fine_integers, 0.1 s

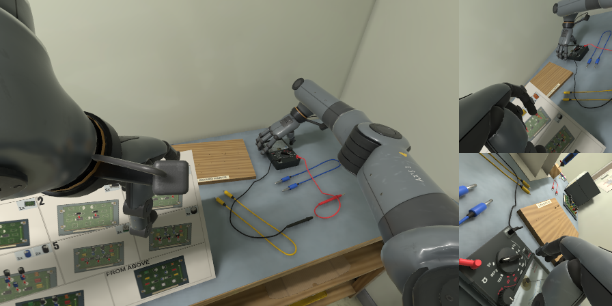R 679 -407 33, 22 -1 -98, -2 100 -1, 96, tips 17 -21 117, 30 113 120, 6 115 120, -19 115 116. L 335 12 283, 0 1 -100, -94 34 1, 29, tips 17 -15 108, 27 -77 109, 6 -44 75, -13 -40 67. Base. Head -18 39. Camera 132 -27 517, 74 -25 -63, -32 -95 0
67867,-40673,3297,-266,29193,-137,9600,1677,-2087,11709,2981,11298,12044,560,11503,12030,-1878,11465,11625,33473,1163,28265,-18066,25700,102,2874,1741,-1549,10762,2679,-7749,10890,560,-4398,7471,-1312,-4043,6670,0,0,0,-3209,6794

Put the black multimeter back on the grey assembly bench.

67850,-40776,5574,-264,29198,-136,9600,1646,-2171,11735,3025,11744,11773,560,11508,12023,-1855,11443,11656,33462,1154,28265,-18068,25699,99,2882,1744,-1526,10753,2684,-7736,10886,560,-4399,7481,-1317,-4056,6678,1,0,1,-3217,6793
